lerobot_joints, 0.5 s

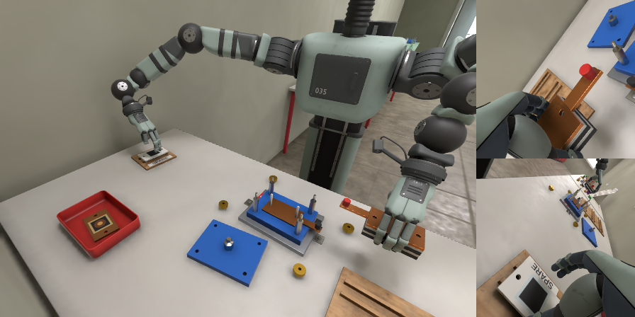R joints 118 58 -6 57 -32 -72 -104, 426 -507 835, 1 2 -100, 17 99 2, 66, tips 13 0 105, 20 78 105, 5 79 105, -8 34 55. L joints 141 37 24 134 32 25 -19, 444 210 887, 0 1 -100, -100 9 1, 50, tips 13 -7 104, 18 -70 105, 3 -70 105, -10 -70 102. Torso joints 682. Base. Camera 853 128 1239, -71 -45 -54, -55 84 2
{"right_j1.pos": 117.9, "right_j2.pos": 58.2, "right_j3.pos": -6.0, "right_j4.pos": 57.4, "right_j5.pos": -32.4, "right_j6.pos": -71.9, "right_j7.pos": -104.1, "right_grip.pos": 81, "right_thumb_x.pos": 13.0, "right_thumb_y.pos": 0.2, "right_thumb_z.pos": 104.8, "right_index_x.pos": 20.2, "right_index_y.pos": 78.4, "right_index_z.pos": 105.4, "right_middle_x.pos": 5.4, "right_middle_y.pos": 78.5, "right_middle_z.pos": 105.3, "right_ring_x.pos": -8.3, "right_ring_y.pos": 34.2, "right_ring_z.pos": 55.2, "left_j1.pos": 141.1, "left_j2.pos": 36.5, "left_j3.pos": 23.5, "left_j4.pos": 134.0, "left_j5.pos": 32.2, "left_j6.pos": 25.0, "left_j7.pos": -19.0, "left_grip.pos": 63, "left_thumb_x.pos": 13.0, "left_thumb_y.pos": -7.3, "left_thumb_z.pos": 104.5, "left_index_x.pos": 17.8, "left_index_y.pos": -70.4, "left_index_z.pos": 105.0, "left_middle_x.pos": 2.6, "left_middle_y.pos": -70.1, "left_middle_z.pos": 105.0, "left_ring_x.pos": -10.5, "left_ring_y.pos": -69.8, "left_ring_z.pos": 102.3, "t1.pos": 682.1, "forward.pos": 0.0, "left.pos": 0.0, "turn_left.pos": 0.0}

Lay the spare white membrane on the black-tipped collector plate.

{"right_j1.pos": 109.8, "right_j2.pos": 58.9, "right_j3.pos": -0.2, "right_j4.pos": 54.7, "right_j5.pos": -31.9, "right_j6.pos": -70.4, "right_j7.pos": -106.0, "right_grip.pos": 81, "right_thumb_x.pos": 13.1, "right_thumb_y.pos": 0.7, "right_thumb_z.pos": 104.8, "right_index_x.pos": 20.2, "right_index_y.pos": 78.6, "right_index_z.pos": 105.4, "right_middle_x.pos": 5.3, "right_middle_y.pos": 78.7, "right_middle_z.pos": 105.3, "right_ring_x.pos": -8.3, "right_ring_y.pos": 34.2, "right_ring_z.pos": 55.3, "left_j1.pos": 141.4, "left_j2.pos": 36.5, "left_j3.pos": 23.5, "left_j4.pos": 134.2, "left_j5.pos": 32.3, "left_j6.pos": 24.8, "left_j7.pos": -18.9, "left_grip.pos": 44, "left_thumb_x.pos": 13.5, "left_thumb_y.pos": -31.5, "left_thumb_z.pos": 100.5, "left_index_x.pos": 17.4, "left_index_y.pos": -57.1, "left_index_z.pos": 103.5, "left_middle_x.pos": 3.3, "left_middle_y.pos": -61.9, "left_middle_z.pos": 103.4, "left_ring_x.pos": -10.6, "left_ring_y.pos": -66.6, "left_ring_z.pos": 102.2, "t1.pos": 682.3, "forward.pos": 0.0, "left.pos": 0.2, "turn_left.pos": 0.0}
